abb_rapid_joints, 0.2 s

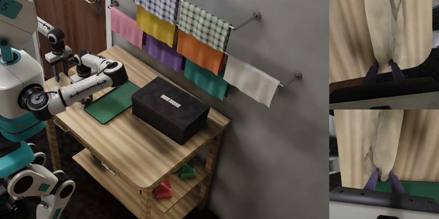R joints 106 24 -113 113 97 -70 -2, 381 -72 16, 0 0 -100, 100 -6 0, 38. L joints 102 38 -110 116 93 -75 -18, 394 144 15, 0 0 -100, -100 6 0, 42. Torso joints 281. Base. Camera -542 -1353 1480, 55 46 -70, 69 -72 7
T_ROB_R: MoveAbsJ [105.7,24.2,-112.9,112.5,97.4,-69.6,-2.4], vmax, fine, tool0;
T_ROB_R: g_MoveTo 38.1;
T_ROB_L: MoveAbsJ [102.1,38.3,-110.0,115.7,93.1,-74.8,-17.9], vmax, fine, tool0;
T_ROB_L: g_MoveTo 41.9;
Set_torso [280.8];
Set_base [0.0,0.0,0.0];

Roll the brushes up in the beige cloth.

T_ROB_L: MoveAbsJ [102.0,38.3,-110.0,115.8,93.1,-74.8,-17.9], vmax, fine, tool0;
T_ROB_L: g_MoveTo 37.3;
Set_base [-0.2,-0.1,0.0];
